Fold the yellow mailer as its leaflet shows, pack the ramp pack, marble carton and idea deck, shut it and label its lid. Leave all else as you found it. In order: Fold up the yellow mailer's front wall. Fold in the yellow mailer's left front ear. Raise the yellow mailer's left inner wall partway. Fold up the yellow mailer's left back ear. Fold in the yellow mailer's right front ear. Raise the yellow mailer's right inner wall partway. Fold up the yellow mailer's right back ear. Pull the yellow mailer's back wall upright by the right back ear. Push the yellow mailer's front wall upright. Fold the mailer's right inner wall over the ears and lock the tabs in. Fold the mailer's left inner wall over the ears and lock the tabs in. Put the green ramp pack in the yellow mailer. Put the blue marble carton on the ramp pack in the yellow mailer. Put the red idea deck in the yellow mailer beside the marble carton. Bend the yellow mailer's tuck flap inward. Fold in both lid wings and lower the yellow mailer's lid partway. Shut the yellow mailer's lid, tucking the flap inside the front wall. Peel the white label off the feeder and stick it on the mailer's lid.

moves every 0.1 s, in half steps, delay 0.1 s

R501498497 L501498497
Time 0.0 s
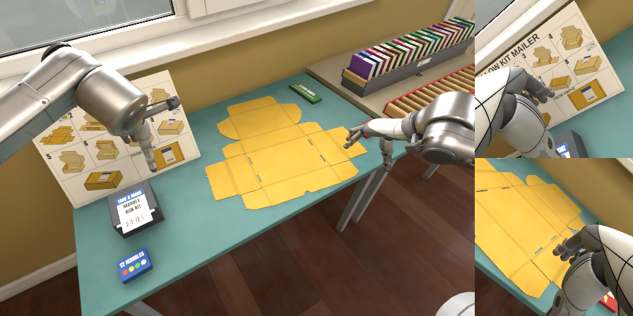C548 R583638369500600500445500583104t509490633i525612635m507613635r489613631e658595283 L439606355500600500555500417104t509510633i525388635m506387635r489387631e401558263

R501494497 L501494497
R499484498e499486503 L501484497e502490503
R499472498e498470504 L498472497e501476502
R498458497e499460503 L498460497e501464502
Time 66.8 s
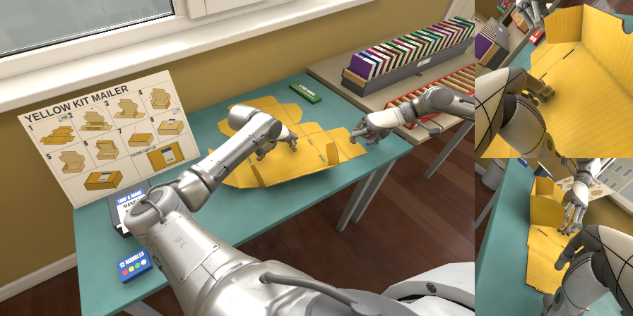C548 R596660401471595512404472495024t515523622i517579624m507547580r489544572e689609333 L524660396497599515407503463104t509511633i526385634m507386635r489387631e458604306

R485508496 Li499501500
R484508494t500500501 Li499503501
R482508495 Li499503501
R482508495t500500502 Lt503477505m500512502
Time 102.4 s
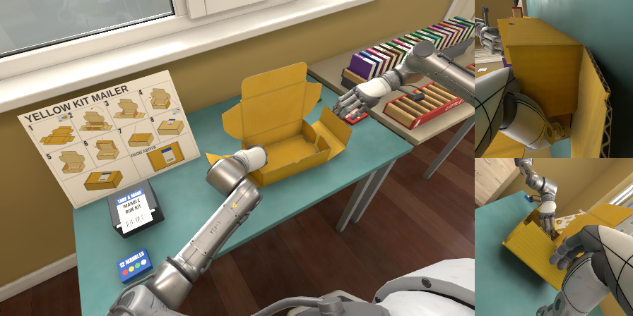C548 R585642417452588502418456464066t512510634i525592635m507592636r489592631e668608352 L500657390477558578404500472000t517459634i525446636m505446635r489447630e450623267

R458490488488488535500 Lt497460479
R457492486489488534500m501500500e449516511 Lt497460479
R448492484492490527500e452512511 Lt497460478
R439494478494492519500m500499500e451512509 Lt497460478
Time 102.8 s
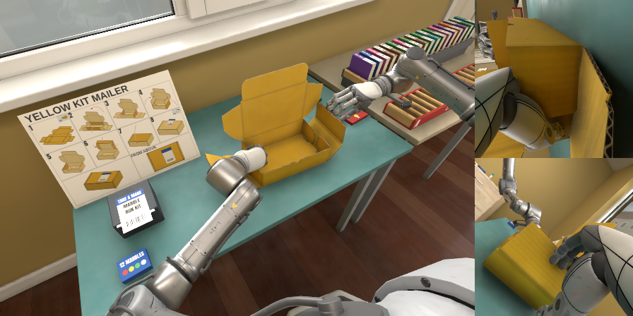C548 R575640415432572491435434463066t512510634i525591635m507594635r489592631e658613353 L499657390477559578404500472000t517459634i525446636m505446635r489447630e450623267

R435496476495492513500m499498500e451514507 Lt497460478
R435498476497494509500e456514503 Lt496460478
R437504475m500499500e464514500 Lt496460478
R443508476500500500500i500502500e473512496 Lt496460478
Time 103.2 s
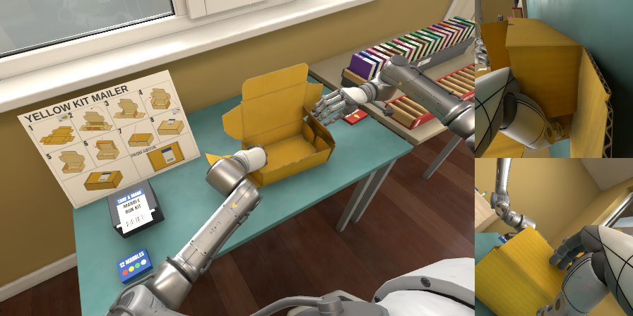C548 R562639410425564484445425463065t512510634i525591635m506592635r489592631e649616354 L499657390477559578404500472000t517459634i525446636m505446635r489447630e450623267

R453516477505502487500 Lt496460478
R462520480511506473500 Lt496460478
R474516486514508467500 Lt496460478
R483514492514508464500 Lt496460478
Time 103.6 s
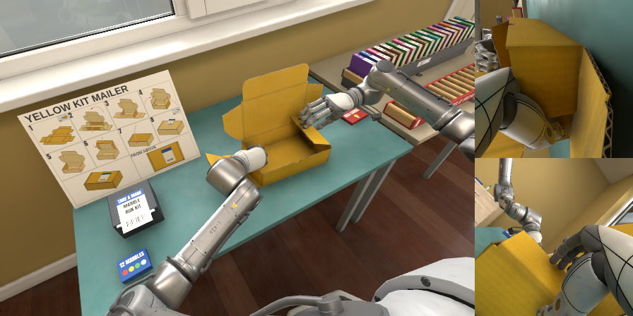C548 R552642406431571487438432461066t512510634i525592635m507592635r489592631e647617353 L500657390477559578404500472000t517459634i525446636m505446635r489447630e450623267

R484514494514508464500r500499500 Lt496460478i493525486
R485512496514508467500t500507500i500496500m500498500r500495500 Lt496460478
R491506497508504480500t500508500i500495500 Lt496460478
Rt500508500m500498500r500496500 Lt496460478i493525487
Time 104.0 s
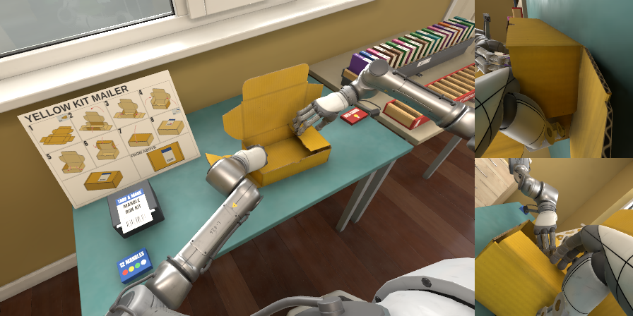C548 R550645405450587498421454459067t512508634i525592635m507591635r489591631e651614355 L500657390477559578404500472000t517459634i525446635m505446635r489447630e450623267

R499500498502500499500t500508500 Lt496460478
Rt500508500 Lt495460478
Rt500507500 Lt495460478
R499502498t500508500 Lt495460478
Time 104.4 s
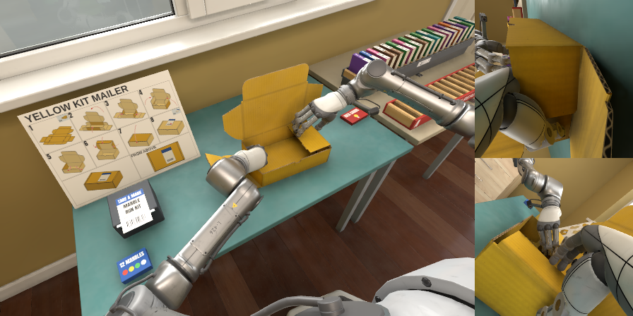C548 R549646405453588500419457459065t512509634i525590635m507590635r489587631e651613355 L500657390477559578404500472000t517459634i525446636m505446635r489447630e450623267

R499506498505502489500t500508500 Lt495460478
R497512499510506476500t500508500 Lt495460478
R497518499511506470500t500506500 Lt495460478r500503498
R497522499511506470500t500507500i500495500m500497500r500497500 Lt495460478
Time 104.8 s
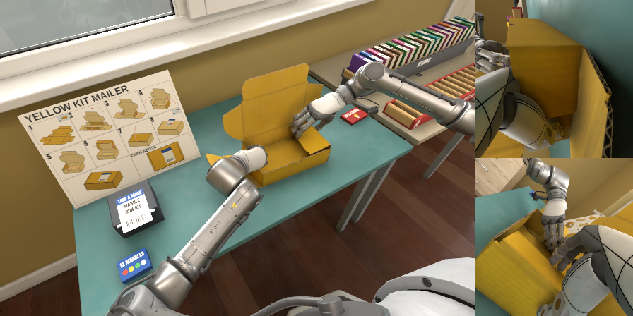C548 R550648405463593505414468459062t512512634i525590635m507590635r489587631e651612356 L499657390477559578404500472000t517459634i525446636m505446635r489447630e450623267

R498522501509506474500t500506500i500495500 Lt495460478i493526486
R501518502506504481500t500506500i500495500m500496500r500496500 Lt495460478r500503499
R503514501505504487500t500506499i500496500m500496499r500497500 Lt495460478
R503512501507502488500t499506499i500495500m500496499r500496500 Lt495460478
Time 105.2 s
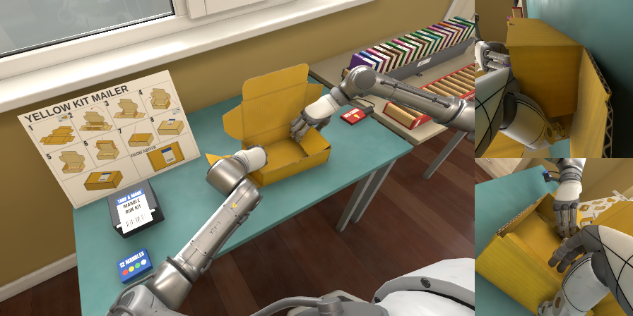C548 R550652406479597512409485461053t513517634i525585635m506586635r489583631e650609359 L499657390477559578404500471000t517459634i525446636m505446635r489446630e450623267

R504512502505502489500t499506499i500495500m500497500r500496500 Lt495460478
R504510502505502489500t499505499m500497500 Lt495460478
R507510503503502491500t499505499i499496499m500497500r500497500 Lt494460478
R508508502503502491500t498504500i500496500m500497500r500497500 Lt494460478
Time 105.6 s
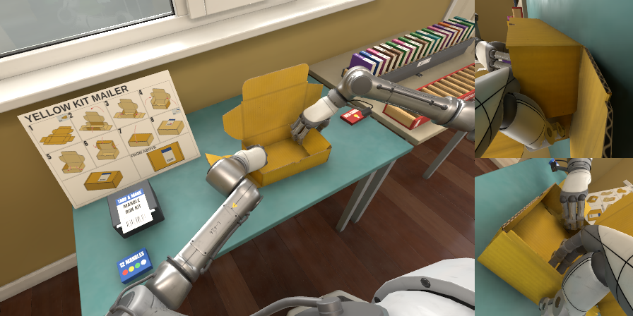C548 R551654406487598515408494462043t514522633i525580635m506581635r489579631e649609359 L499657390477559578404500471000t517459634i525446636m505446635r489446630e450623267

R509506503503502493500t500505500i500497500 Lt494460478
R509504503504502495500t500504500i500497500m500498500r500498500 Lt494460478
R509504503502500496500t500504500i500496500m500497500r500497500 Lt494460478
R507504503501500497500t500503500i499495500m500497500 Lt494460478
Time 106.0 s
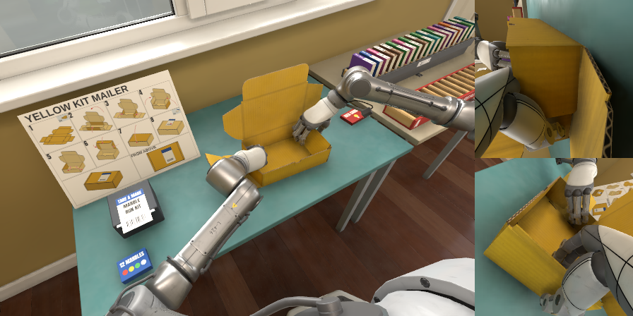C548 R553656407491598517407498463036t515527633i525579635m506578635r489575631e650608359 L499657390477559578404500471000t517459634i525446636m505446635r489446630e451623267

Rt500503500i499494499m500497500r500497500 Lt494460478
R503500501t500503500i499494499m500496500r500499500 Lt494460478
R500498500t500502500r500498500 L500498500500500500500t494460478
Rt499501499i500495499 Lt494460478m500509495
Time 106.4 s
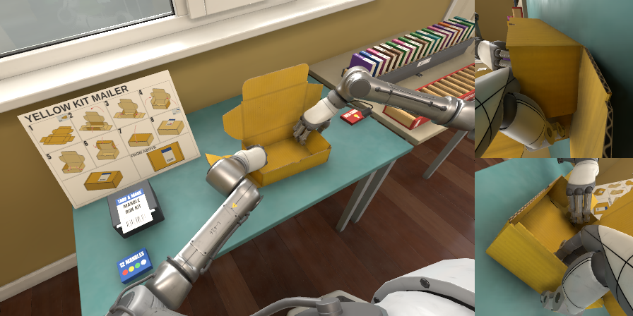C548 R553656407492598517407499463031t515530633i525578635m506577635r489574632e650608360 L499657390477559578404500471000t517459634i525446636m505446635r489446630e451623267

R502500499t500502499i500493499m500496499 Lt494461478
Rt500505499r500498500 L501500497t494461478
Rt500506499 Lt494461478
Rt500507499i499494499m500497500r500498499 Lt494461479
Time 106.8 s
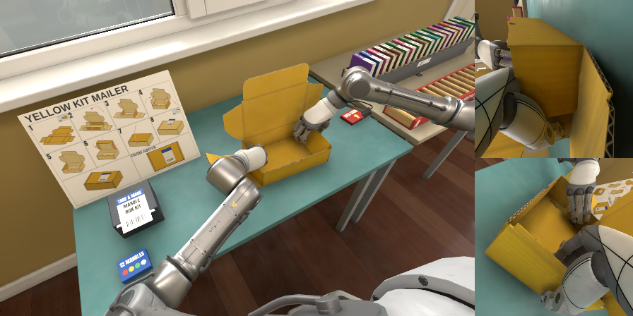C548 R553656407492598517407499463028t515531633i525575635m506574635r489572632e650608360 L500657391477559577404500471000t517459634i525446636m505446635r489446630e450623267

R504500499t500508498i499493498m500496499r500498499 L499506498503500501500t494461479
R510500500t500509498i499492498m500495499 L499512498506500501500t494461479
R510502500t500510497i499491498 L499514498t494461479
R506504501501500497500t500509497i499490498m500494498 L497514499504502502500t494461479
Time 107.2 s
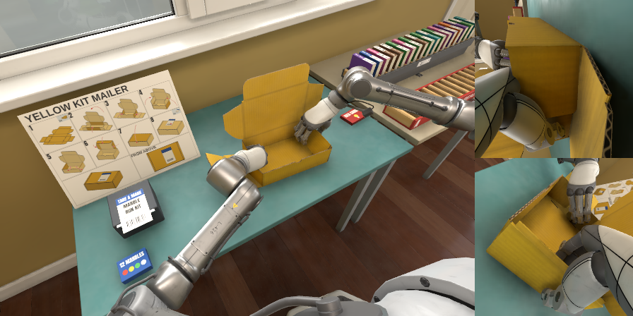C548 R554656407492598517407499463024t516534633i525575635m507574636r489571631e650608359 L500657391477558578404501471000t517459634i525446636m505446635r489446631e451623267

R503506501t500509498i499489498m500493498r500497499 Lt494461479
R501506502t500509498i499489498m500493498 Lt505459478i493524487m500511493r500504498
R501506502t500511497i499489497 Lt505459478
Rt500513496i499489497m500493498 Lt505459478
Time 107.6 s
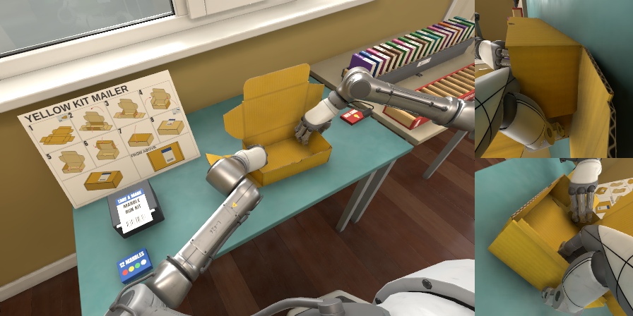C548 R555657407493598518407500463020t516536632i524572635m507571635r489570631e650608359 L500657391477559578404500472000t517459634i525447635m503446635r489446630e450622268

R500504500t500514496i499488497 Lt506459478
Rt500514496m499493498r500498500 Lt506459478
Rt500515495i499488497m499493498 Lt506459478
Rt500517494i499487496m499492497r500498500 Lt506459478
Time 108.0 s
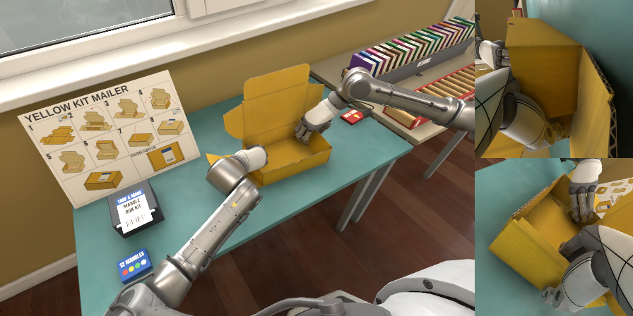C548 R555657407493598518407500463018t516537632i525570635m506570635r489569631e650608359 L500657391477559578404500472000t517459634i525447635m502447634r489447630e450622268

Rt500518494i499486496r500497500 Lt506459478
Rt500519493 Lt506459478
Rt500515495i499490497m500494498 Lt506459478
R499500503504500502500t500505499i499497499m500499500r500500499 Lt506459478
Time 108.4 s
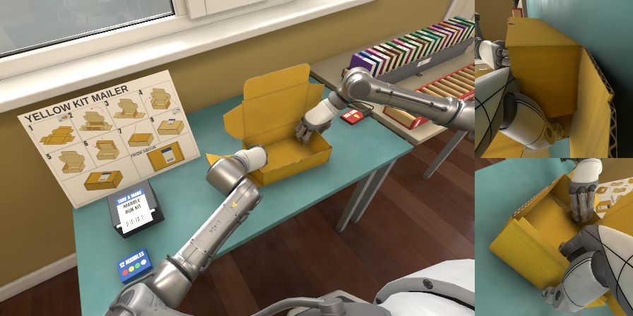C548 R555657408493598518407500463015t517537632i525569635m506569635r489567631e650608359 L500657391477559578404500472000t517459634i525447635m502447634r489447630e450622268

R498496504508500504500t500499500i500501500m500501500r500501500 Lt506459478
R497494507511502505500t500499500i500501500m500501500r500501500 Lt506459478
R498492508513502505500t500499500m500501500r500501500 Lt506459477
R502494506520500508500i499500500r500501500 Lt506459477
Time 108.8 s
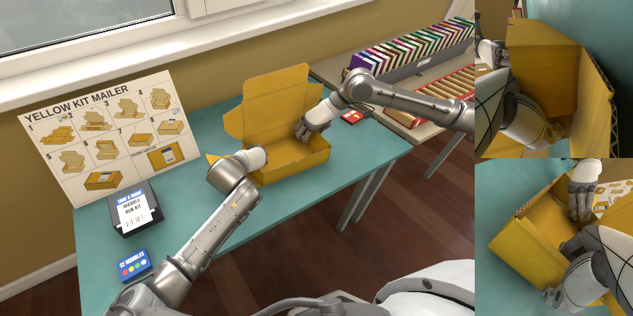C548 R554656409491597523407500463020t516536632i525572635m506571635r489569631e651609359 L500657391477559578404500472000t517459634i525447635m502447634r489447630e450622268

R501494502527500511500 Lt506459477
R502496499532500512500m500499499 Lt506459477
R502498496536500514500i500497499 Lt506459477
R502498496536500514500m500498499 Lt506459477
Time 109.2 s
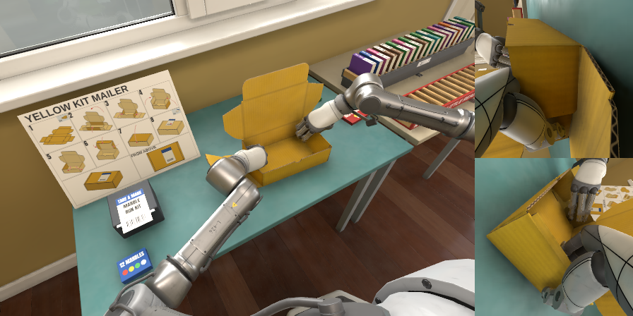C548 R554655410484590542407500463022t516535632i525574636m506572635r489570631e656613354 L500657391477559578404500472000t517459634i525447635m502447634r489447630e450622268

R502498496535500515500 Lt506459478
R501500494535500515500i500496499 Lt506459477
R503502493536500514500 Lt506459477
R501500494536500514500i499496499 Lt506459477
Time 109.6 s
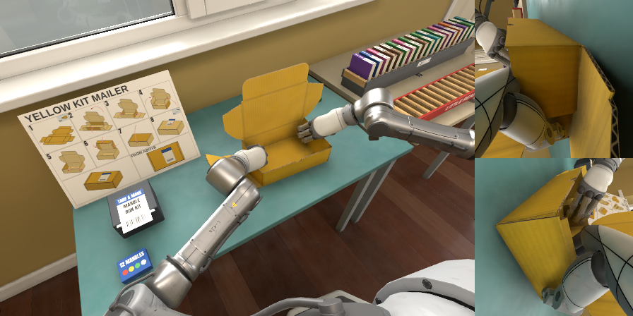C548 R554654410475574562407499463021t516535632i525573635m506571635r489570631e661620344 L500657391477559578404500472000t517459634i525447635m502447634r489447630e450622268

R502500496535500512500 Lt506459478
R501502497522500507500i499495499m500501500 Lt506459478
R502500499 Lt506459477
Lt506459477
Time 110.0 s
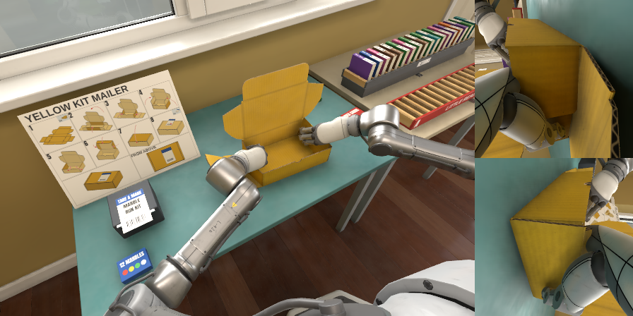C548 R554654410470559575407500463020t516535632i525573635m506571635r489570631e663627334 L500657391477559578404500472000t517459634i525447635m502447634r489447630e450622268

Lt506459477
Rt499496502i500499500m500499501r500499500 Lt506459478
Rt500499502i500501500m500496501r500495500 Lt506459478
R500502500 Lt506459477
Rt501504500i500499500r500495500 Lt506459477
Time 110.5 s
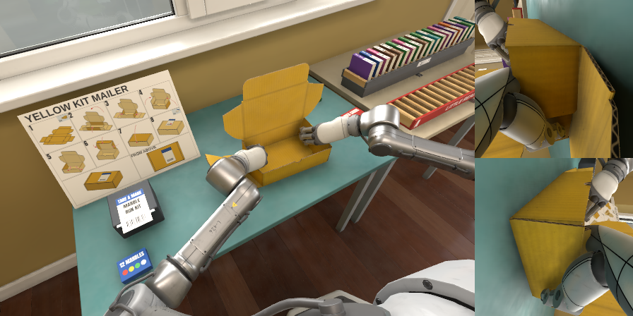C548 R554654410470559575407500463023t516533634i525575636m506570636r489567631e663627334 L500657391477559578404500472000t517459634i525447635m502447634r489447630e450622268

Rt501505500i500499500m500500499r500495500 Lt506459477
Rr500495500 Lt506459478
Rt501504500r499500500 Lt506459478
Rt500507498i499494499m500496499r500502499 Lt506459477
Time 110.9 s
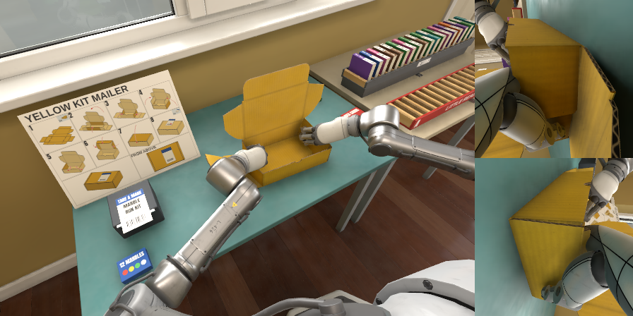C548 R554654410470559575407500463019t516537635i525574636m506570635r489564632e663627334 L500657391477559578404500472000t517459634i525447635m502447634r489447630e450622268

Rt502523491i498485496m500491497 Lt506459477
Rt504536481i498477492m500487495r500499499 Lt506459478
Rt505538479i498477492m500487495r500495498 Lt506459478
Rt504537480m499487495 Lt506459478
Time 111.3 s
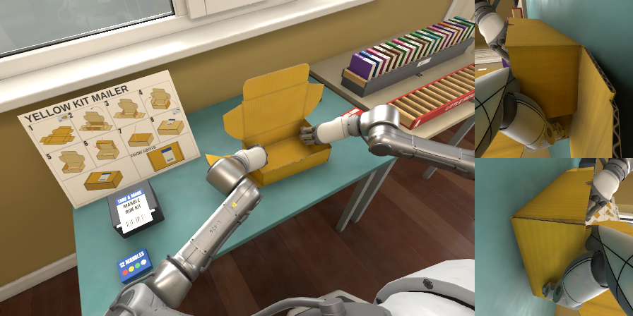C548 R555654410470559575407500463010t517542633i525569635m507567635r489565631e663627334 L500657391477559578404500472000t517459634i525447635m502447634r489447630e450622268

Rt504536480 Lt506459478
Rt504536480 Lt506459477
Rt504536480 Lt506459477
Rt504536480 Lt506459478
R498500497t504536480 Lt506459478
Rt504536480 Lt506459478
R498502497t503536480 Lt506459477
R496506498501500502500t503536480 Lt506459477
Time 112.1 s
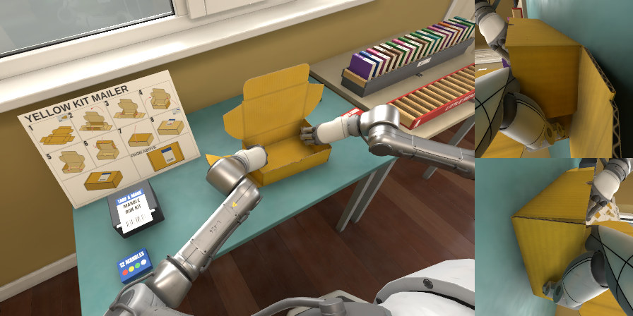C548 R555654410471559575407501463009t517542633i525569635m506566635r489564631e663627334 L500657391477559578404500472000t517459634i525447635m502447634r489447630e450622268

R496514498t503536480 Lt506459478
R496520498t503536480r500496499 Lt506459478
R496526498t503536481 Lt506459477
R496532498501500502500t505536480m500489495 Lt506459477
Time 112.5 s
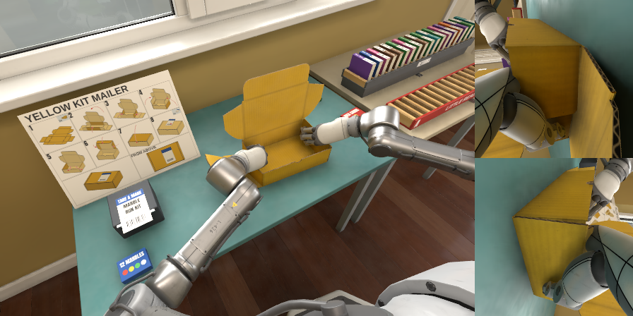C548 R555654410470558576407500463008t517542633i525567634m506565635r489564631e663627334 L500657391477559578404500472000t517459634i525447635m502447634r489447630e450622268

R498538497t505536479i498482492r500496499 Lt506459477
R499544498t505537480 Lt506459478
R499548498t505537480r500496499 Lt506459478
Rt505536480i498487495m500493497 L497514499t506459477
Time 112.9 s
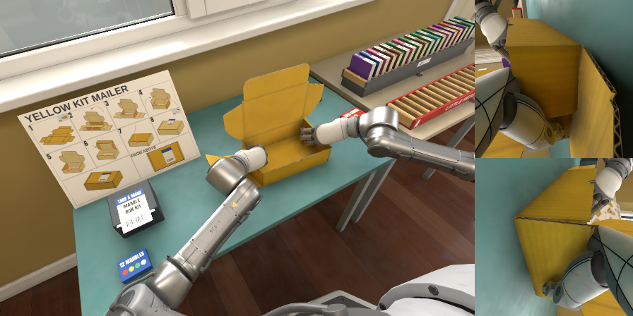C548 R555655410472560575406500465004t517542633i525561632m506562633r489562630e662628334 L500657391477559578404500472000t517459634i525447635m502447634r489447630e450622268

R499546498t505537480i498488495r500498499 Lt506459478
Rt505537480 Lt506459477
R499544498508496504500t505537480 Lt506459477
Rt505537480r500497499 Lt506459477
